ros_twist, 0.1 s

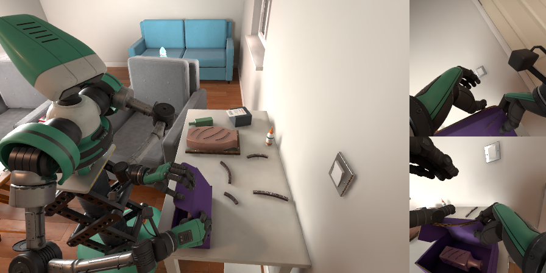R 508 -224 148, 15 82 -56, 96 1 27, 2, tips 12 38 123, 22 53 124, 4 56 124, -13 58 122, -28 54 109. L 469 -219 264, 84 -21 -50, -51 1 -86, 44, tips 15 -19 125, 21 -78 125, 4 -78 125, -13 -78 122, -27 -80 110. Base. Camera 567 -642 803, -7 79 -61, 100 7 -2

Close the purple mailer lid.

right_twist: {linear: {x: -0.028, y: 0.006, z: -0.017}, angular: {x: 0.04, y: -0.31, z: 0.03}}
right_gripper: {position: 0.000}
right_thumb: {thumb_x: 0.014, thumb_y: 0.013, thumb_z: 0.001}
right_index: {index_x: 0.000, index_y: 0.000, index_z: 0.000}
right_middle: {middle_x: 0.000, middle_y: 0.000, middle_z: 0.000}
right_ring: {ring_x: 0.000, ring_y: 0.000, ring_z: 0.000}
right_little: {little_x: 0.000, little_y: 0.000, little_z: 0.000}
left_twist: {linear: {x: -0.041, y: 0.004, z: -0.077}, angular: {x: -0.01, y: 0.17, z: -0.01}}
left_gripper: {position: 0.052}
left_thumb: {thumb_x: 0.000, thumb_y: 0.000, thumb_z: 0.000}
left_index: {index_x: 0.000, index_y: 0.000, index_z: 0.000}
left_middle: {middle_x: 0.000, middle_y: 0.000, middle_z: 0.000}
left_ring: {ring_x: 0.000, ring_y: 0.000, ring_z: 0.000}
left_little: {little_x: 0.000, little_y: 0.000, little_z: 0.000}
cmd_vel: {linear: {x: 0.000, y: 0.000}, angular: {z: 0.00}}
